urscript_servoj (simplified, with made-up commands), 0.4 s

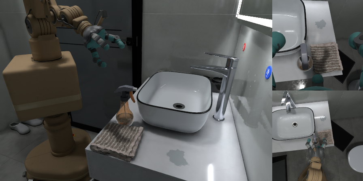R joints 67 15 153 16 35 92, 270 -469 336, 47 -69 -55, -88 -36 -30, 98, tips 0 -61 120, 51 29 121, -51 29 121. Torso joints 126. Camera 96 -1112 480, 37 83 -43, 91 -41 0
servoj([1.1612, 0.2568, 2.6630, 0.2732, 0.6050, 1.6068])
rq_move(66)
set_thumb([0.000, -0.061, 0.120])
set_index([0.051, 0.029, 0.121])
set_middle([-0.051, 0.029, 0.121])
set_torso([0.126])

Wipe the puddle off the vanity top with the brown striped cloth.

servoj([1.3396, 0.4595, 2.6869, 0.7121, 0.8437, 1.3913])
rq_move(55)
set_thumb([0.000, -0.063, 0.119])
set_index([0.054, 0.031, 0.120])
set_middle([-0.054, 0.032, 0.120])
